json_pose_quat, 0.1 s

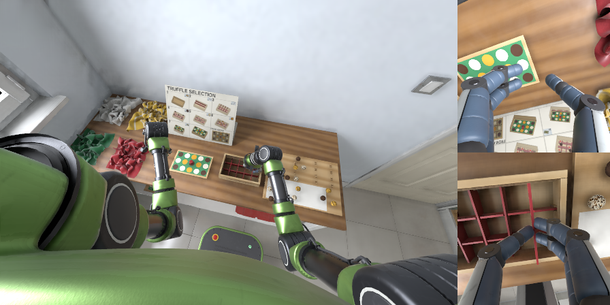R 492 -22 867, 11 -10 -99, -1 -100 10, 0, tips 0 -7 145, 12 8 147, -12 8 146. L 453 449 942, 0 0 -100, 39 92 0, 32, tips 0 25 145, 12 -24 146, -12 -24 147. Base. Camera 98 17 1709, 48 11 -87, 23 -97 0
{"right": {"position": [0.492, -0.022, 0.867], "rotation": [0.050, 0.997, 0.000, 0.056], "gripper": 0.000, "thumb": [0.000, -0.007, 0.145], "index": [0.012, 0.008, 0.147], "middle": [-0.012, 0.008, 0.146]}, "left": {"position": [0.453, 0.449, 0.942], "rotation": [0.001, -0.201, -0.980, 0.001], "gripper": 0.032, "thumb": [0.000, 0.025, 0.145], "index": [0.012, -0.024, 0.146], "middle": [-0.012, -0.024, 0.147]}, "base": [0.000, 0.000, 0.000]}

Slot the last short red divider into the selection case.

{"right": {"position": [0.495, -0.021, 0.854], "rotation": [0.049, 0.999, 0.002, 0.006], "thumb": [0.000, 0.002, 0.141], "index": [0.012, 0.000, 0.143], "middle": [-0.012, 0.000, 0.143]}, "left": {"index": [0.012, -0.023, 0.146]}}
